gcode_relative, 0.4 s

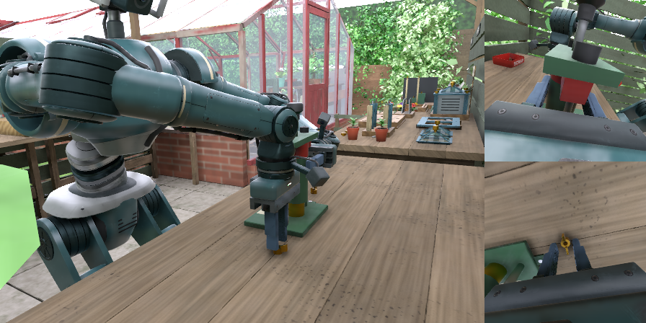R 460 -59 827, 0 0 -100, 0 -100 0, 27. L 432 97 929, 0 -100 1, -100 0 0, 54. Base. Camera 711 -589 1118, -50 83 -24, 86 51 -4

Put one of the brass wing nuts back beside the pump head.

T1 G91 G1 X0.4 Y-0.1 Z-7.5
T2 G91 G1 X0.1 Y0.3 Z-1.2 A0.0 B0.0 C0.0 S43.7
